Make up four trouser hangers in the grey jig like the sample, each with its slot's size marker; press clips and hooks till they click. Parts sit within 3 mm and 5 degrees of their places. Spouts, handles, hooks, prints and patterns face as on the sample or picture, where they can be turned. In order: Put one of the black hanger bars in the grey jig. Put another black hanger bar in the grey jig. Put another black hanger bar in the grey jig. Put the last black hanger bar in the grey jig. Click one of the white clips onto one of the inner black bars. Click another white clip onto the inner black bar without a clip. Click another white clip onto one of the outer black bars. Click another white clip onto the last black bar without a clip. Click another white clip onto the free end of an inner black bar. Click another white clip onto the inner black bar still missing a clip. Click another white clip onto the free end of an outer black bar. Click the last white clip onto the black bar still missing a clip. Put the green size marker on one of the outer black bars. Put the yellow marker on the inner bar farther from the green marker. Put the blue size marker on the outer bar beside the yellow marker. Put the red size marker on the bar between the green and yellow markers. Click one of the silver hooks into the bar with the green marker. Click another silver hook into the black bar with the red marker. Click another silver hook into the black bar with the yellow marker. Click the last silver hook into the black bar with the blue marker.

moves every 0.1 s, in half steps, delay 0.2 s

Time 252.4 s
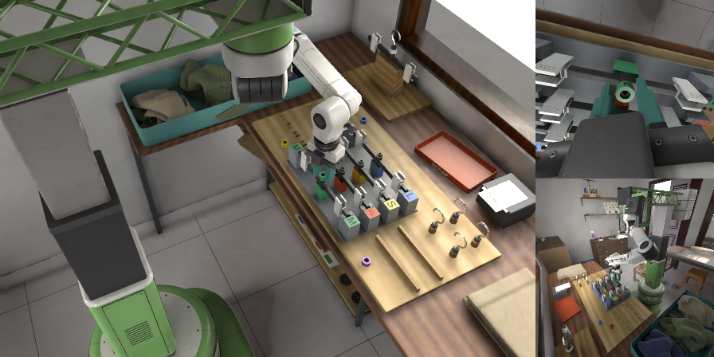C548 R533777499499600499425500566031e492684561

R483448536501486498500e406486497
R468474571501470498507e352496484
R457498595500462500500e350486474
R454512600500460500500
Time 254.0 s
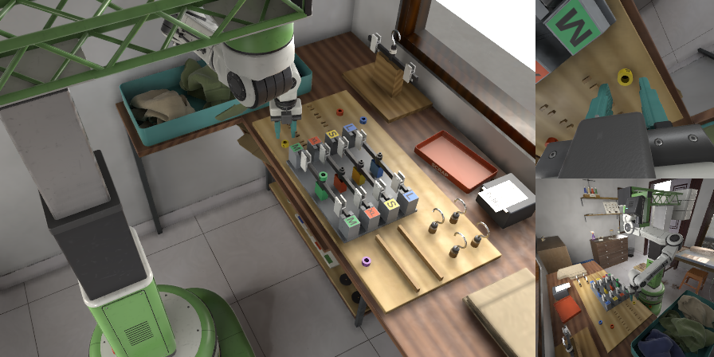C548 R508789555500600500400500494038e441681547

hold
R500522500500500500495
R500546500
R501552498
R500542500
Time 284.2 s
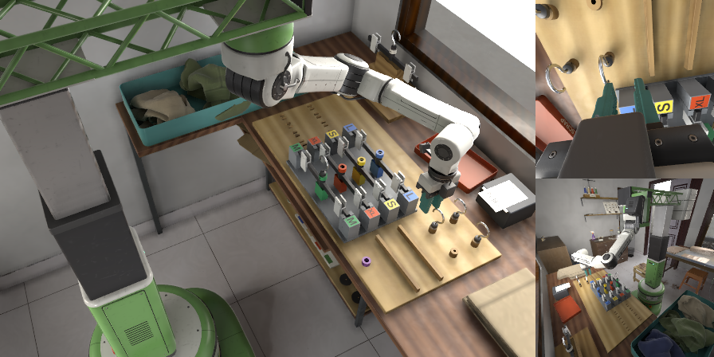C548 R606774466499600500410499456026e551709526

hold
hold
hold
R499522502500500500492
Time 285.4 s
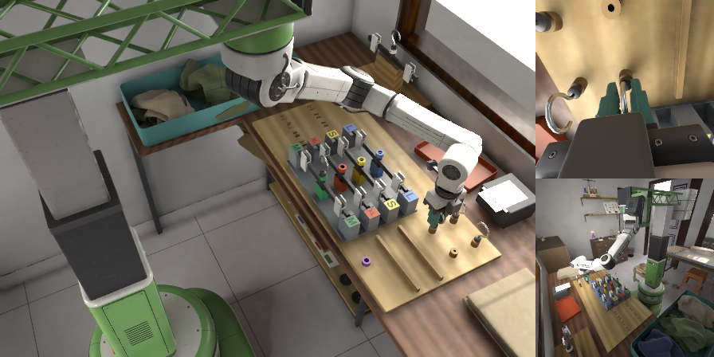C548 R610791467500600500410500456018e550715521

R500498500500500500482
hold
hold
hold
hold
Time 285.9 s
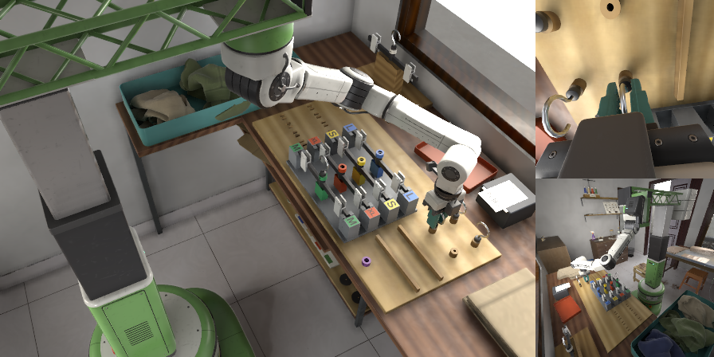C548 R610791467500600500410500456011e550715521

hold
R500494500
R500466500e505482513
R494436504e504468524
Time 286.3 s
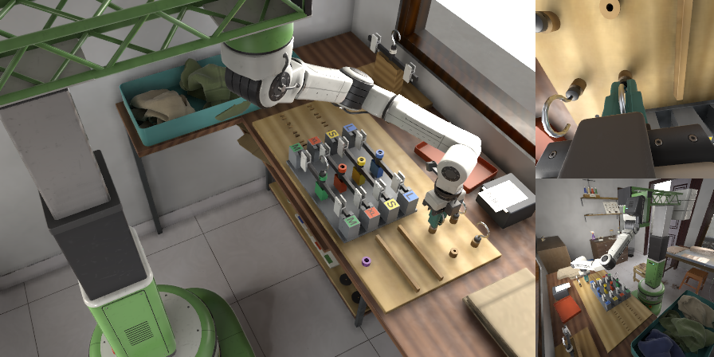C548 R610791467500600500410500456008e550715521

R469420518e483468545
R445422536e460474561
R426434548497500501500e440480569
R417444553e429482570
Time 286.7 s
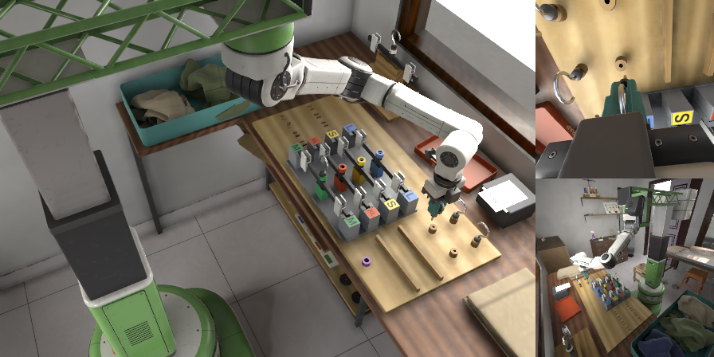C548 R604776471501600500410501456008e547709530

R411452555e421482566
R408458558e414482563
R407470560500500500500e403484558
R404480560e394486553
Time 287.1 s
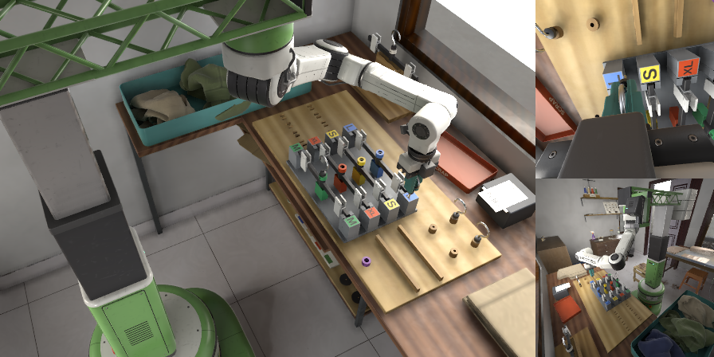C548 R586766482501600499410501456008e531706544

R402490561497500501500e384486546
R401496563
R402498561
R405500559
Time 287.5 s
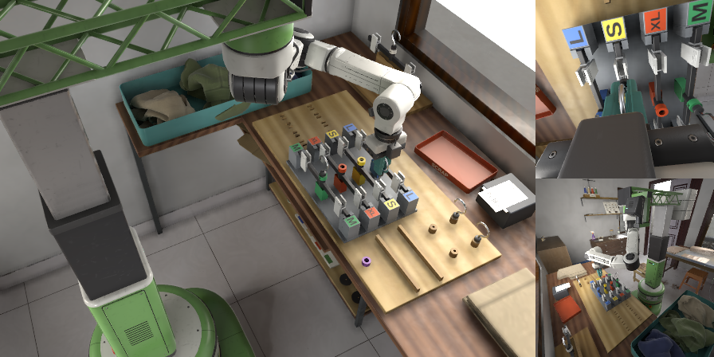C548 R566763495502600498410501456008e507702554

R418500551
R436498540
R465498523
hold
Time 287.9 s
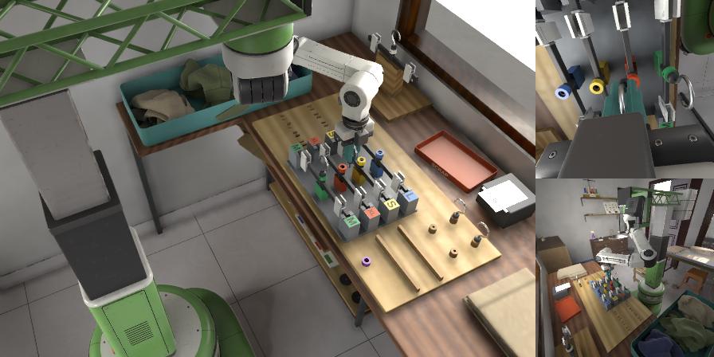C548 R549763505501600498410500456008e483698557

R500500500
hold
hold
R502502501496500498500
R501506503495498496500
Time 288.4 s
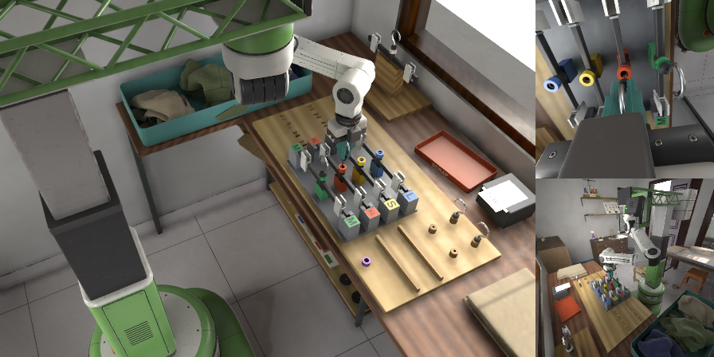C548 R548763506501600498410500456008e481697557

R500512504
R499516502
R500518500
R500520500
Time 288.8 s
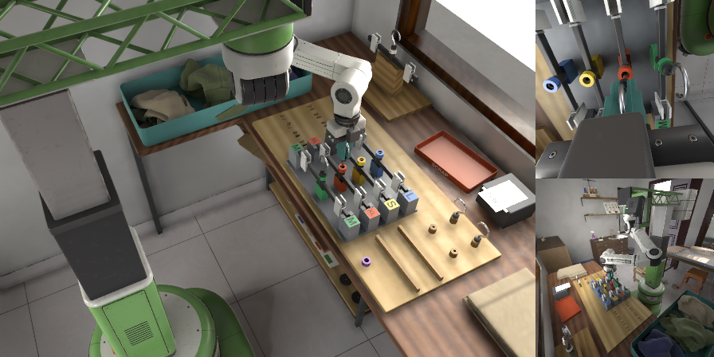C548 R548765507503600496410501455008e479698556

R500522500
R498526499
R498530499
R500530500
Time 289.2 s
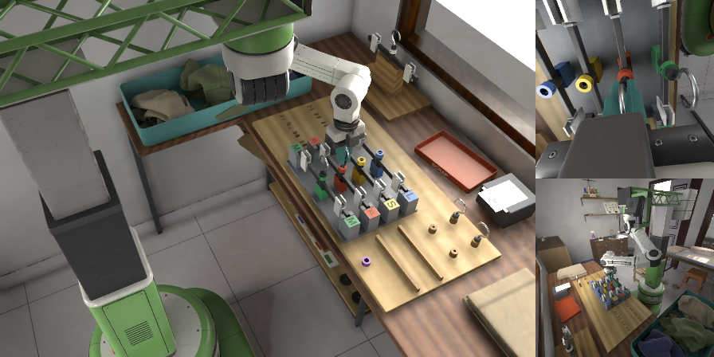C548 R548770507503600496411501455008e478700555

R500522500
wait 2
R499512502
R499504502499500502518
R499502502
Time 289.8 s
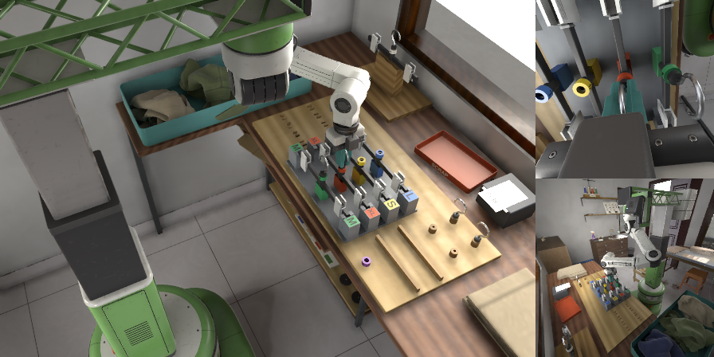C548 R548772507503600496411501455008e479701555

hold
hold
hold
hold
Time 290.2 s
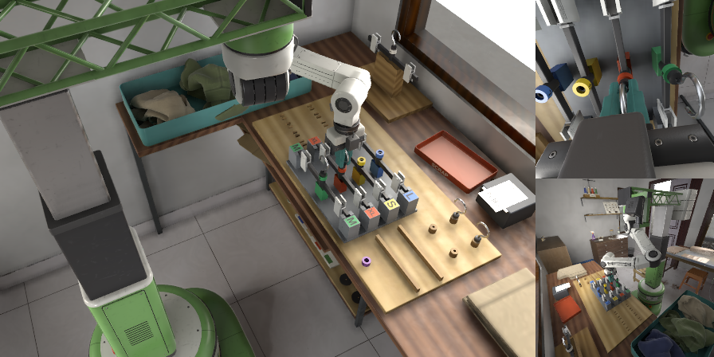C548 R548772507502600496411500455021e479701555

R503498495
R516498472
R531500446
R549502426
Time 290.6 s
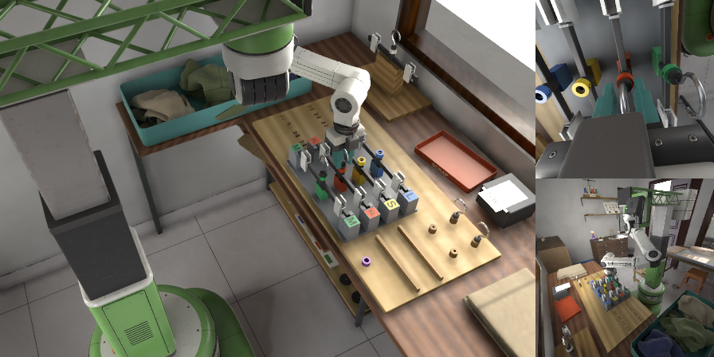C548 R548772506502600496411500455026e481702555

R563502419502500501500
R575502423
R581502428
R587502435503500499500
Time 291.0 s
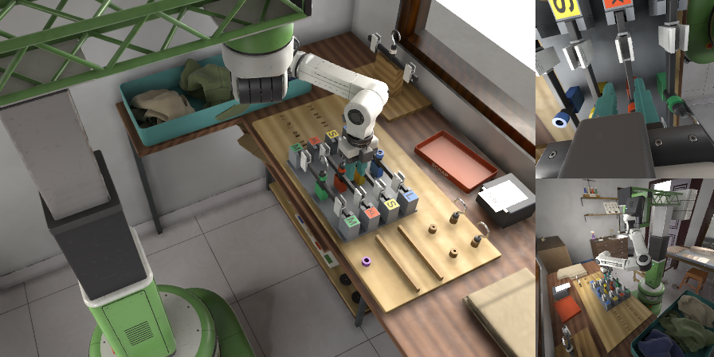C548 R559772491502600496410500456026e503711550

R592502442
R594502448
R597500451500500500500
R599500452
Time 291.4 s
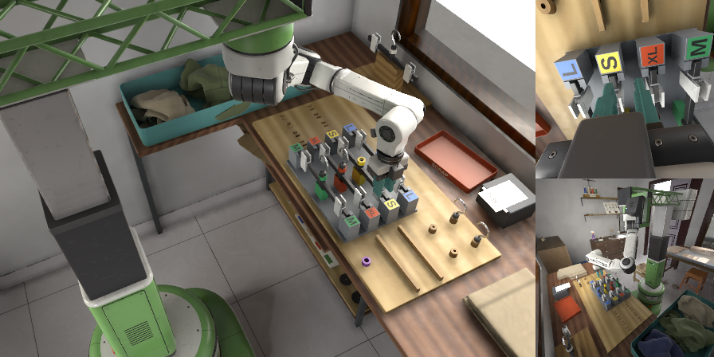C548 R578773478501600498410500455026e525715541

R600502455
R600502457501500498500
R603502461e582478440
R602500463501500498500e581472437
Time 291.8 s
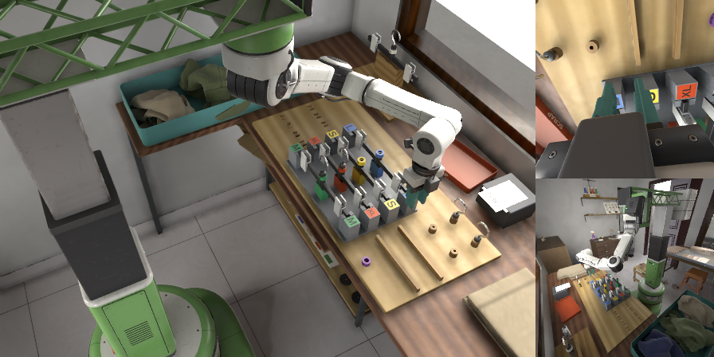C548 R598773468501600498410500456026e544714529

R603500465
R605500466501500498500
R602500467
R589502472501500498500
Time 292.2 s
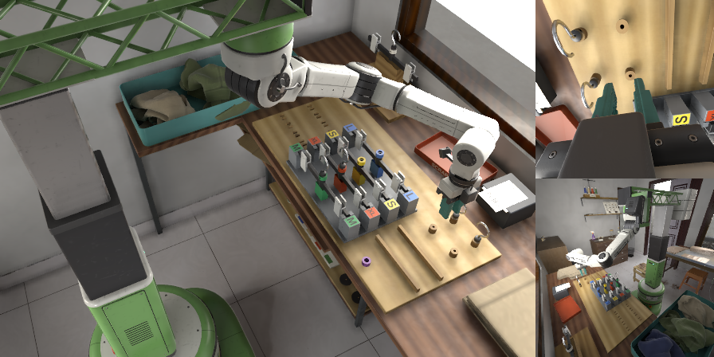C548 R619774460500600499410500455026e560709514

R568504479
R539502492501500498500
R515500501
hold
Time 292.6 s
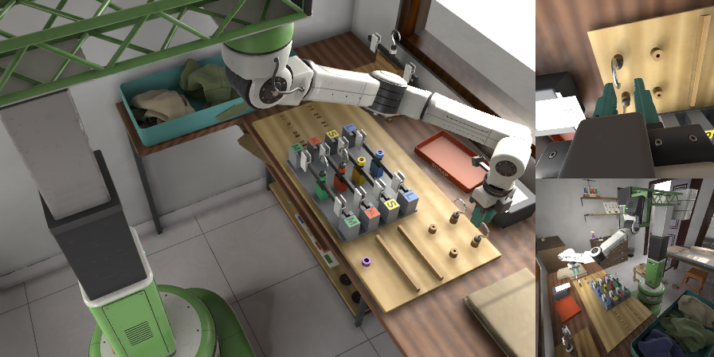C548 R635775454500600499410500456026e569705502

R502498501
hold
R500510500500500500492
R499532502
R499552502
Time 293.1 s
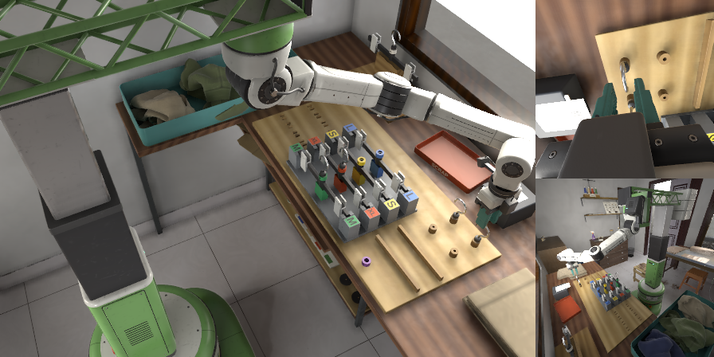C548 R636775454500600500410500456026e569705501

R500560500
R500556500
R500548500
R499532502
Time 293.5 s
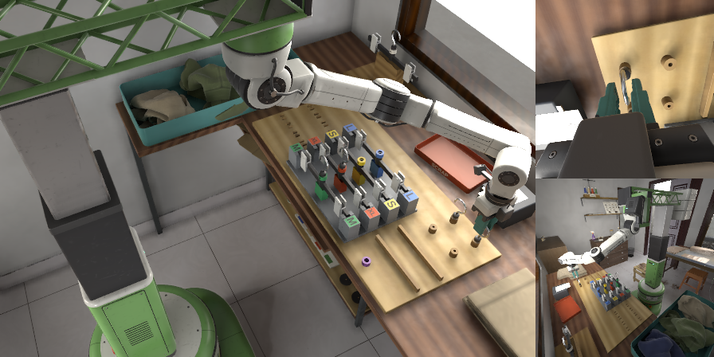C548 R636785455500600500410500456018e568709497

R500516500
hold
hold
R500498500501500498482
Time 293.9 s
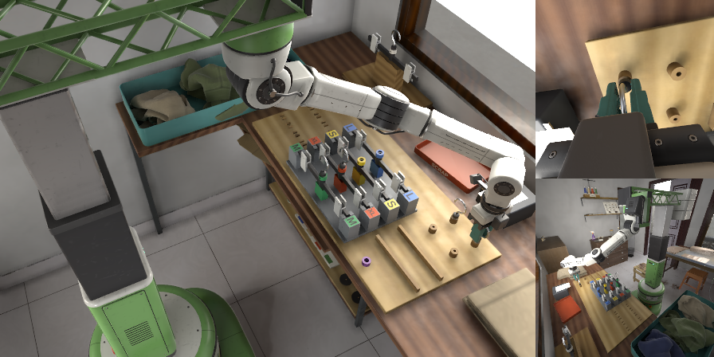C548 R636791455500600500410500456018e568711496

hold
hold
hold
hold
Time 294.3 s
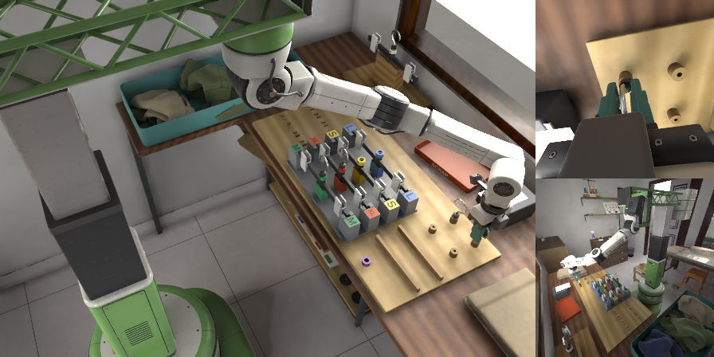C548 R636791455501600500410501456018e567711496

hold
hold
hold
R499482502e505488509
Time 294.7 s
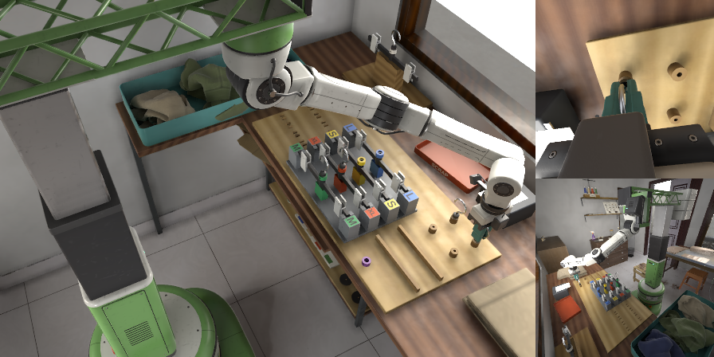C548 R636791455501600500410501456008e567711496

R499452502e507476521
R485430513
R461426530
R439436548
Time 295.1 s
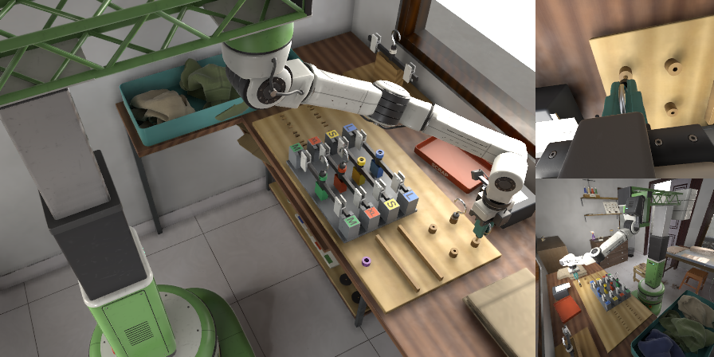C548 R635783455501600500410501456008e568708501

R425452559497502501500
R418466565
R414472567e430506586
R412476567499500502500e426502580
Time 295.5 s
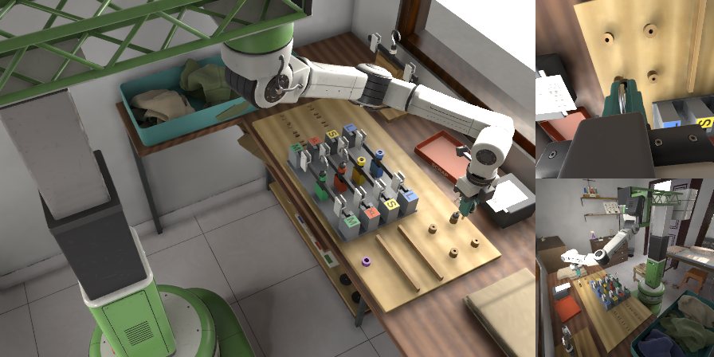C548 R621772467502600499410501456008e556709520

R413476569e420502575
R414476567e415502570
R414476567497500501500e411500564
R414480567
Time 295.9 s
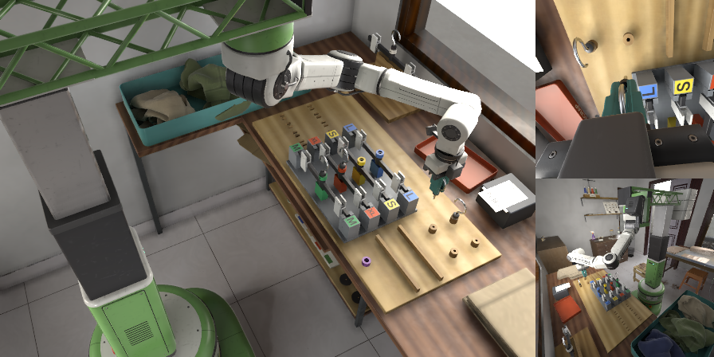C548 R604767481502600498410501456008e540709536

R413484569
R412490568
R412494568
R413498569498500499500
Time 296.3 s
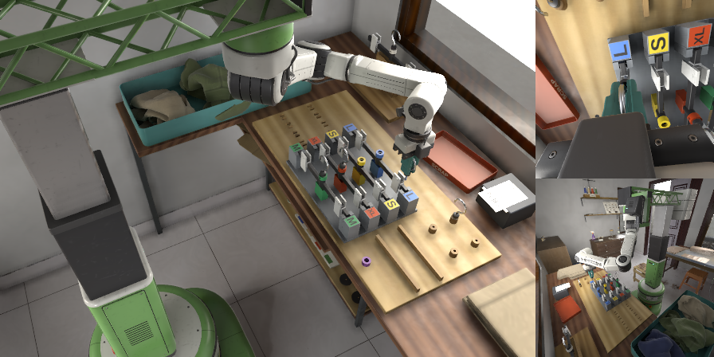C548 R586764495502600497410501456008e519709547

R413498569e383484530
R420498564
R435498553499500502500
R457498535
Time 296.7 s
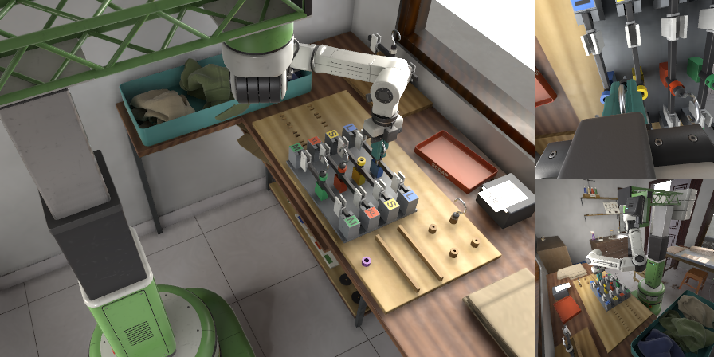C548 R568763509503600497410501456008e495706553

R480498515
R495500502
R500500500
hold
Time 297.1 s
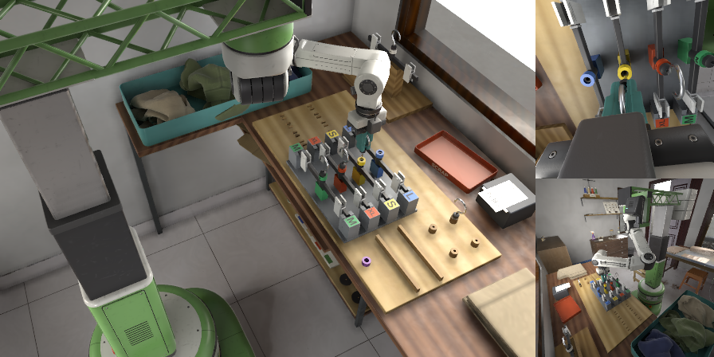C548 R562763513502600496410500456008e488705554

R500500500
R503510499498500499500
R503520499
R501524498498500499500
R500522500
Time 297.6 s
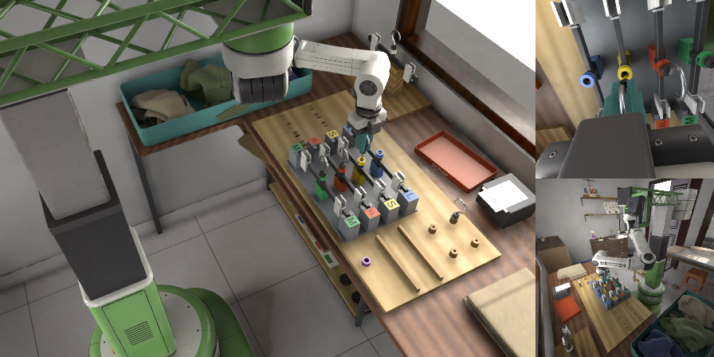C548 R563765514502600495410500456008e487706553

R500522500
R500524500
R500530500
R500530500
